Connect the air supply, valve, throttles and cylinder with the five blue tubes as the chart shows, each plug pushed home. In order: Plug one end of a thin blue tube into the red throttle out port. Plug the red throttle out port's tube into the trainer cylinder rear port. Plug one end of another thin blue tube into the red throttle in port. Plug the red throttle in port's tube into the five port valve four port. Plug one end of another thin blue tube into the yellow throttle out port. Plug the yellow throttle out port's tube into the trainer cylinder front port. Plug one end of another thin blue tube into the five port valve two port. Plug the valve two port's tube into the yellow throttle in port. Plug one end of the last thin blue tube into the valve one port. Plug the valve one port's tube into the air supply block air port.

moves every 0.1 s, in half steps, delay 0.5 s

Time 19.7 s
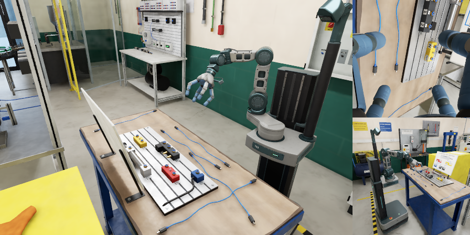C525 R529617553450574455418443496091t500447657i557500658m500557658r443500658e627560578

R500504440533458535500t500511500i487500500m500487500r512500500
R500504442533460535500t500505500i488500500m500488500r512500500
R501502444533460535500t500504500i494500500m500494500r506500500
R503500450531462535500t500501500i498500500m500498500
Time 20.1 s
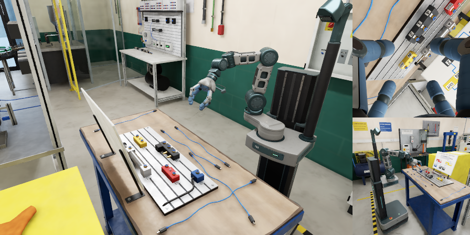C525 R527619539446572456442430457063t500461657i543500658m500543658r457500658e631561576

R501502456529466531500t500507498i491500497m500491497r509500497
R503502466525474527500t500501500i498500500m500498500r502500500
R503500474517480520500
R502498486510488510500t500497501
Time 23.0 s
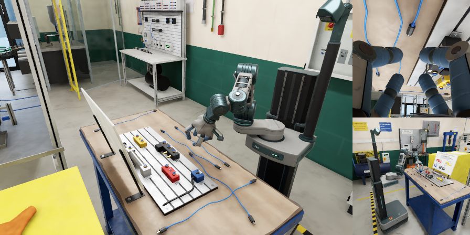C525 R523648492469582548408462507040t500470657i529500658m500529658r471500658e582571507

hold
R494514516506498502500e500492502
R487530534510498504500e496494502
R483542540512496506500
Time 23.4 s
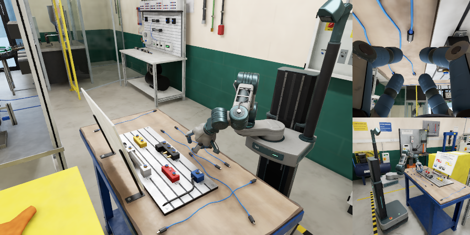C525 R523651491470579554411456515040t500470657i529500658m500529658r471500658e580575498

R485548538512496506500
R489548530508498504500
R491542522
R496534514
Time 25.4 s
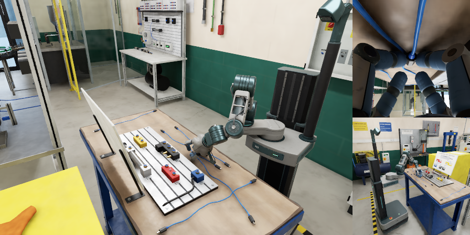C525 R521670503465572560413451509023t500479655i520500655m500521655r479500655e577579498

hold
R498504498t500503499i493500497m500495498r505500498
R498502498t500505498i489500495m500491496r509500496
R498498498t500506498r509500496
R498492498i488500495m500494497
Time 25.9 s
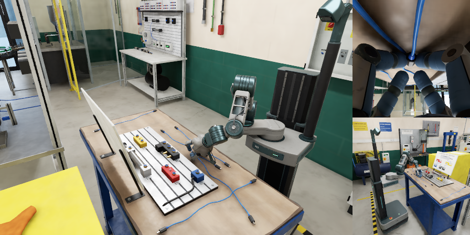C525 R521670503465572560413451509019t500480655i520500655m500518655r482500654e577579498

R494482498t500505498i491500496m500499499r501500500
R490470492498502500500t500502500i496500499m500504502r496500503
R484448484494504500500t500501500i498500500m500506503r495500503
R477428475490502500500
R463414461488496502500i497500499
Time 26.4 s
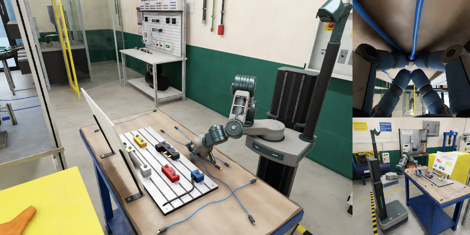C525 R521670503465572560413451508013t500480655i519500655m500511652r488500652e577579498

R449412447486490504500t500503499i495500498m500499500r501500500
R436426430490480504500t500504498i493500497m500497499r502500499
R424444420496470506500t500505498i491500496m500495498r504500498
R418464414504464506500t500506497i490500495m500495497r505500497
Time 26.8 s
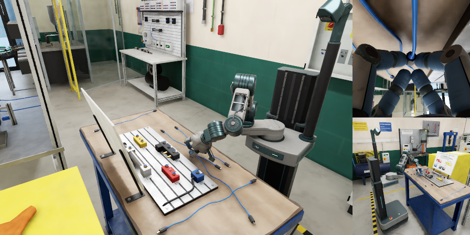C525 R519661500466574558413452511018t500478656i520500656m500515654r485500654e577575499

R422480412510464506500t500507497i490500495m500495497r505500497
R430496420514468506500t500508497i490500495m500495498r505500498
R440510430516474504500t500508496
R455520449514484502500
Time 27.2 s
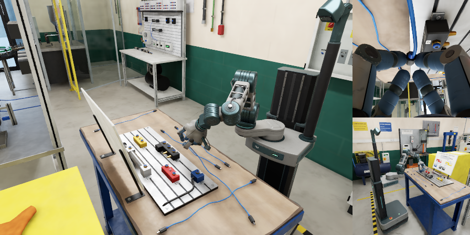C525 R505643485458578546413451504017t500479656i519500656m500514654r486500654e576575494

R469524465510492502500e491538446
R484518482506496502500
hold
Rt500506497i493500496m500500499r500500499
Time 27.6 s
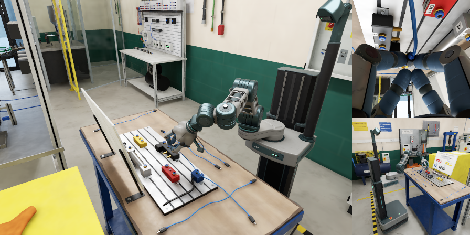C525 R491640470447574542415449483013t500479656i517500655m500511652r489500652e572584479

Rt500503499i498500499m500504501r496500501
Rt500502500i499499500m500506502r494500502
R500496500
R500486502i498499499
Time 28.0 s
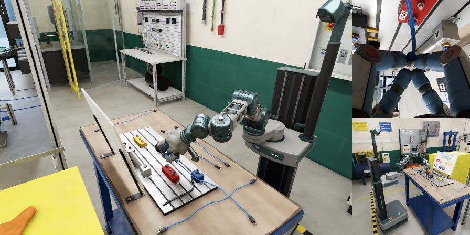C525 R486644464444571544417450475013t500479656i517500655m500511653r489500652e571589471

R500480500t500504499i496499499m500500501r500500501
R502478500
R500480502e506494490
hold
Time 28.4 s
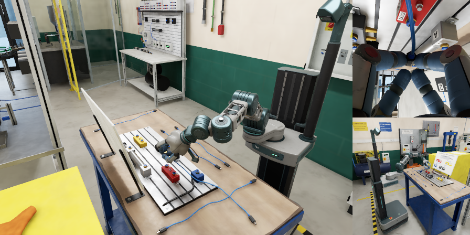C525 R486644464444571543417450475018t500478657i519500656m500515654r485500653e571589472

hold
R500500500
hold
hold
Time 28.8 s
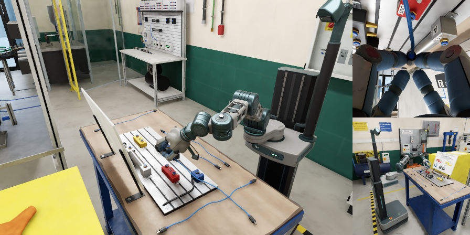C525 R486640464444571543417450475018t500479657i519500656m500516655r484500655e572588471

R500512500
R502530500e502492502
R502544500e504492500
R502552498t500502499i496500499m500498500r502500500e500498500
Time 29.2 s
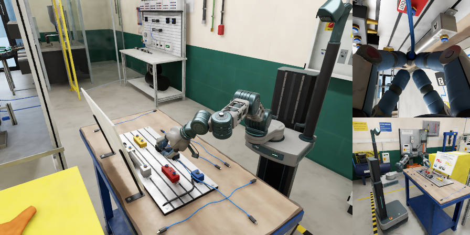C525 R486639464444571543417450475018t500479657i519500656m500516655r484500655e572588470

R500552498t500503499i496500499m500496499r504500499e496504502
R500542502t500501502i500500503m500500503r499500503e494502502
R502522500500500500500t500501502r499500503e496502502
Rt500499501i504500502m500504502r496500502
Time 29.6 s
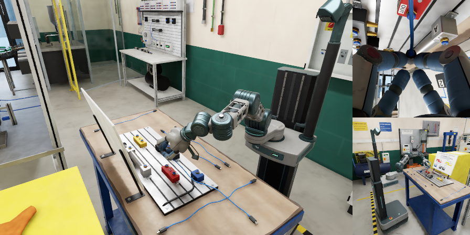C525 R486643464444571544417450475015t500481656i516500655m500516655r484500655e572587470

Rt500503499i495500498m500495498r505500498
R500500500t500501500i501500500m500501500r501500500
R500500502498502498500t500492501i509500501m500509501r492500501
R494496508492506494500t500486501i516500501m500516501r484500501
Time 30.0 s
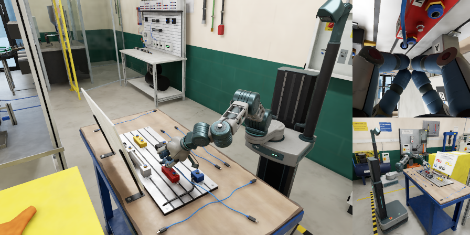C525 R486653464444570544417450475012t500483657i514500656m500514656r485500656e572588471

R488490516486510488500r486500501
R485490522482512484500t500493500
R485494522480514481500
R483498522481514479500
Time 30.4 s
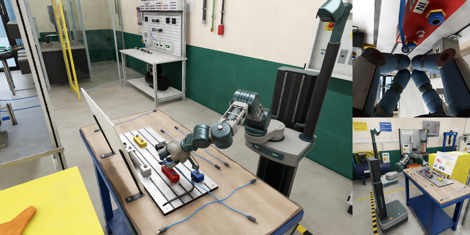C525 R486653464444571544417450475011t500485657i514500656m500514656r486500656e571588471

R486500518484512484500e464558491
R494504512490506492500e474544487
R500502504496502496500e492518496
R502500502e498502500
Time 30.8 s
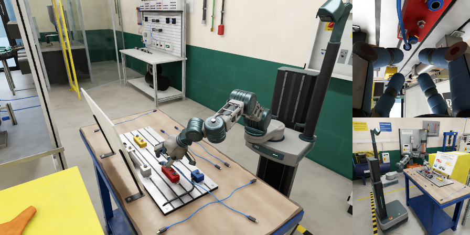C525 R484652468457581539410458489039t500471658i529500657m500529657r471500658e566589474

hold
hold
hold
R488514516496502498500e487488520
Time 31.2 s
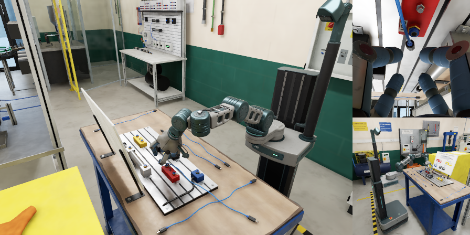C525 R482653470466587534407465496040t500470658i529500657m500529657r471500658e561598473

R477528527492504494500e477486535
R479532525490504490500e475498531
R492528508490504490500e479506519
R498522498492502492500e488504512
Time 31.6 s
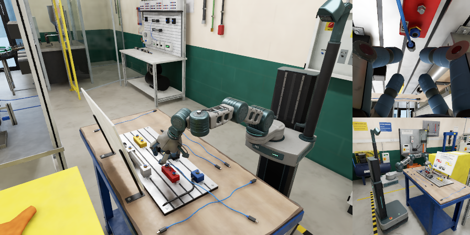C525 R482653470466588534406465497040t500470658i529500657m500529657r471500658e561598473

R498516500494502496500t500501500r501500500e492498510
R498510500t500504499i495500499m500495499r506500498e496492506
R500506496t500505500i496500500m500496500r505500500e500490502
R502504496500500500500t500501500i499500500m500499500r501500500e502494500
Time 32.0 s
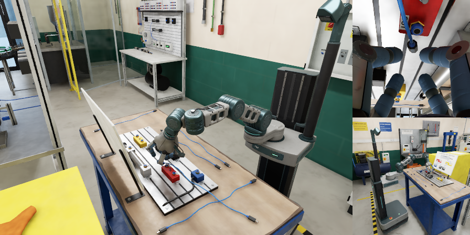C525 R479658474472591531405470501040t500470658i529500657m500529657r471500658e556597479

Rt500503499i495500499m500496499r505500499e502496500
R502502496t500504500i496500500m500496500r503500500
Rt500502499i497500499m500497499r503500499
R502500498t500504499i494500498m500494498r506500498
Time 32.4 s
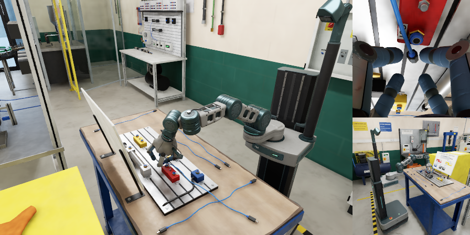C525 R479662474475593528404473503034t500474657i527500657m500526657r474500657e556596480

Rt500504501i497500501m500497501r504500501
Rt500500501i501500501r502500501
Rt500497501i504500502m500499502r502500502
Ri503500500m500496501r504500501
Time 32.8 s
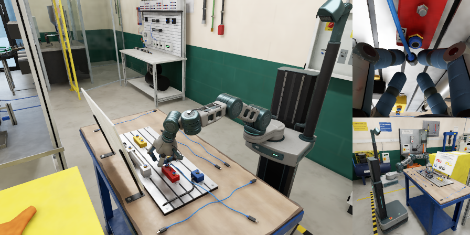C525 R480662473475592529404473503027t500477657i523500657m500523657r478500657e556596480

Rt500501500i499500500m500497500r501500500
Rt500506499i494500498m500496498r504500498
Rt500508497i491500497m500494496r506500496
Rt500506498m500496497r505500497
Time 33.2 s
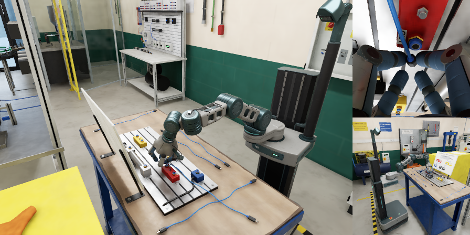C525 R480662473475592529404473503024t500478658i522500657m500520657r481500657e557595480

Rm500497498
hold
Rr501500500
Rm500499500
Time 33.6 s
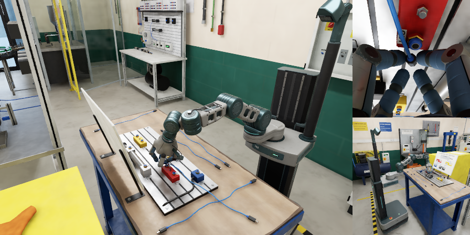C525 R480662473475593528404473503019t500479658i521500657m500516657r484500657e557595480

Ri493500497
R500496500t500508497i488500495m500494498r506500497
R502476500492504504500t500519490i472500484m500478486r522500486
R506456502484508508500t500530479i457500466m500463469r537500468
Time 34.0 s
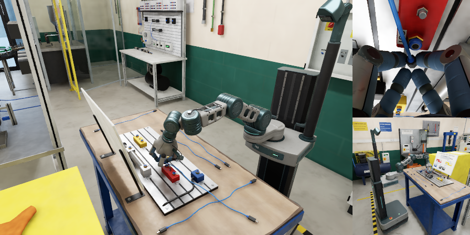C525 R480662473475593528404473503014t500480657i521500657m500513654r488500655e557595480

R512446504476518511500t500535474i452500457m500460461r540500461
R514450500470528511500
R518456498464536511500t500532476
R522460499460540511500
R524466499458544509500
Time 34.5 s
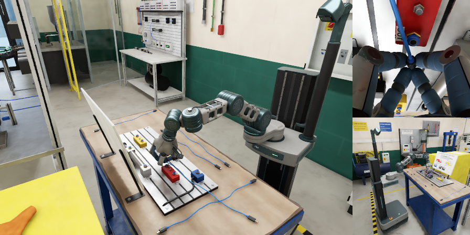C525 R480658473473593524405470507008t500482656i519500656m500509653r492500653e559588484

R526474497458546505500
R526482497458546501500
R526486497456544499500
R522490499456544497500
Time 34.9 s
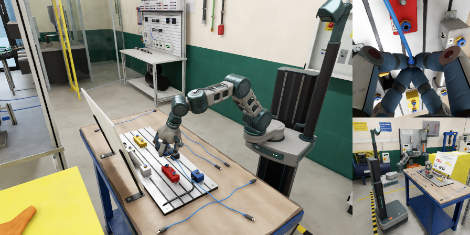C525 R484647472468595506415469543007t500483655i518500656m500509653r493500653e569574495

R518496500456544493500t500532477i452500456
R516502502456544491500
R512506504456542489500
R510508506458538489500
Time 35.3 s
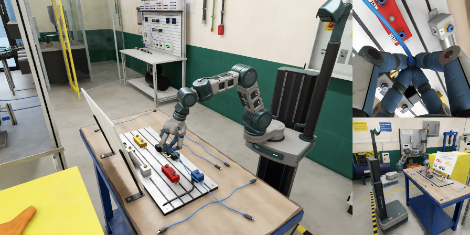C525 R489644471466593490433483572007t500483655i518500656m500509653r493500653e577567504

R506514506462534489500
R504522506466524489500
R504524504472514491500
R502516506484508496500
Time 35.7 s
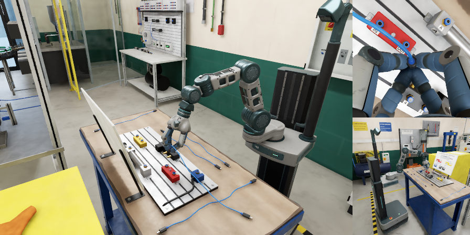C525 R493644471465589472459513590007t500483655i518500656m500509653r493500653e581564511

hold
R500500500
hold
hold
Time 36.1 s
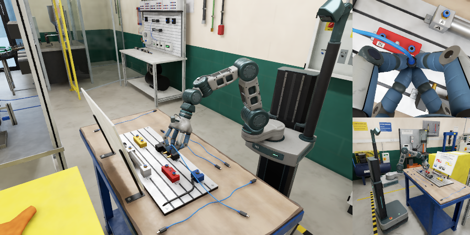C525 R494647471465583457479538590007t500483655i518500656m500509653r493500653e580564516

hold
R488508486490500504500
R475514473480500507500t500531478i452501455
R473518473480500507500
